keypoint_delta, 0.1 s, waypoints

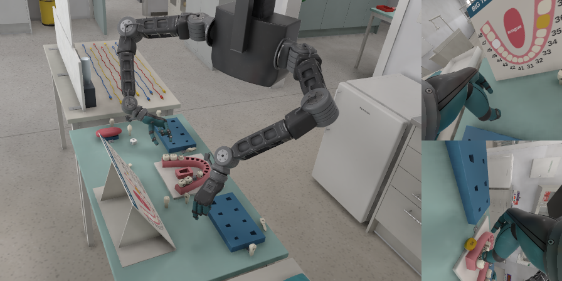R -123 998 1475, 40 60 -69, 87 0 50, 34, tips 15 13 125, 15 80 125, 7 44 75, -10 40 66. L 59 987 1021, 0 100 0, 57 0 82, 27, tips 15 -18 124, 15 -76 125, 6 -43 74, -10 -40 66. Base. Camera 1082, 5 55 83, 100 -9 0

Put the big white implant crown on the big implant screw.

R512489515441520511444519478t500501500i500499500m500500500r500500501 L500500500502499505497499497t500500500m500500500r500499499
